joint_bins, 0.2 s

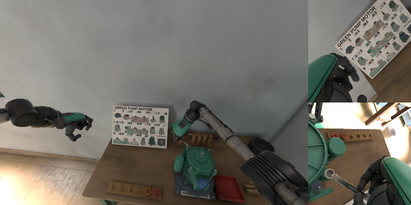R joints 53 12 -42 51 69 -92 -107, 530 -89 220, 20 -3 -98, -60 79 -14, 0, tips 18 35 107, 19 54 108, 6 44 65, -10 42 58, -22 41 53. L joints 33 105 -45 128 78 -38 25, 388 349 371, 0 0 -100, -98 21 0, 15, tips 17 -26 106, 18 -68 108, 6 -44 74, -10 -40 66, -21 -39 59. Torso joints 436. Base. Camera 90 10 755, 83 9 -55, 11 -99 0

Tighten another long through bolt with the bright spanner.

137 119 124 106 125 124 126 0 128 128 128 128 128 128 128 128 128 128 128 128 128 128 128 128 128 128 128 128 128 128 39 128 128 128 128 128 128 128 128 128 128 128 128 128 128 128 128 128 128 128
